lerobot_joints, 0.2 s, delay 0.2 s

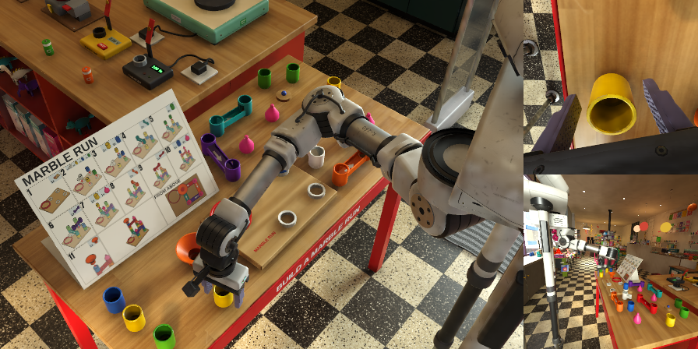R joints 38 80 -108 118 -108 79 -7, 614 154 30, 0 0 -100, 100 0 0, 68. Torso joints 667. Base. Camera 239 679 1145, 31 -59 -74, -89 -46 0
{"j1.pos": 37.9, "j2.pos": 79.9, "j3.pos": -108.3, "j4.pos": 117.7, "j5.pos": -107.7, "j6.pos": 79.0, "j7.pos": -7.0, "grip.pos": 62, "t1.pos": 666.6, "forward.pos": 0.0, "left.pos": 0.0, "turn_left.pos": 0.0}

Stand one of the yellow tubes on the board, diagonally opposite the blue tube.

{"j1.pos": 37.9, "j2.pos": 79.9, "j3.pos": -108.3, "j4.pos": 117.7, "j5.pos": -107.8, "j6.pos": 79.0, "j7.pos": -6.9, "grip.pos": 25, "t1.pos": 666.6, "forward.pos": -0.2, "left.pos": -0.2, "turn_left.pos": 0.0}
